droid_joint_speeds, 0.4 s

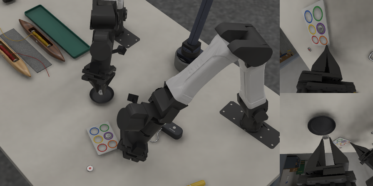R joints 41 0 123 31 98 15, 317 -94 50, 43 19 -88, -40 92 0, 19. L joints 25 14 121 15 85 72, 407 76 17, 42 -29 -86, -60 63 -50, 0. Camera 931 627 1145, -48 -44 -76, -69 72 2

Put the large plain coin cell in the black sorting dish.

[0.01, -0.12, 0.17, -0.02, 0.05, 0.09, 0.77, 0.00, 0.00, 0.00, 0.00, 0.00, 0.00, 0.99]
